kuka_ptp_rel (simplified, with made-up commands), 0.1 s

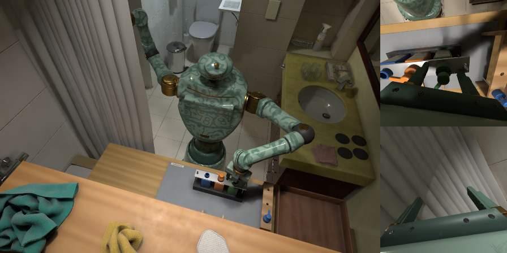R joints 101 140 -13 111 -98 77 14, 108 -548 674, 87 -48 14, -40 -85 -35, 110. L joints 120 48 -115 112 -107 92 -166, 459 227 155, 0 0 -100, 32 95 0, 69. Torso joints 301. Base. Camera 1043 144 1213, -62 -17 -76, -28 96 2

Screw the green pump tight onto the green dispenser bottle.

; hold
